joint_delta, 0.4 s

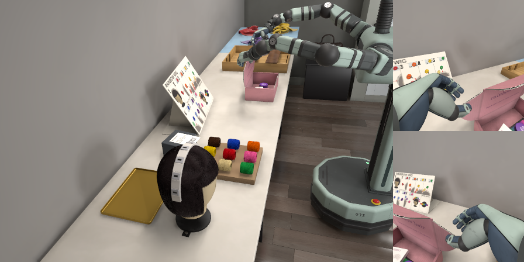R joints 122 38 41 63 5 -38 -10, 678 -216 245, -1 72 -69, 100 2 1, 24, tips 13 21 104, 18 57 106, 4 58 105, -10 58 102. L joints 110 41 77 69 37 -21 -28, 671 154 253, 2 -72 -69, -100 -1 -2, 25, tips 13 -21 104, 17 -58 105, 3 -58 105, -10 -58 102. Torso joints 640. Base. Camera 378 1671 769, 32 -80 -51, -94 -33 -8

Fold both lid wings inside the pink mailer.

R448483511535474579501491t501508499i500494499m500497499r500496500 L433476521516474557502491t500495500i500504500m500503500r500504500 B500500500
